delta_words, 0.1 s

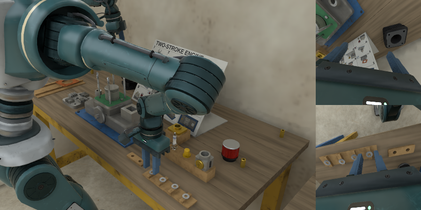R -21 576 696, -1 100 0, -70 -1 72, 31. L -167 370 1253, 16 99 2, 13 -4 99, 107. Base. Camera 619, 0 46 89, 100 0 0

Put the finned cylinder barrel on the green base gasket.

R right 0 L right 7 down 31 away 51 tipnear 1 ccw 10 tipright 3
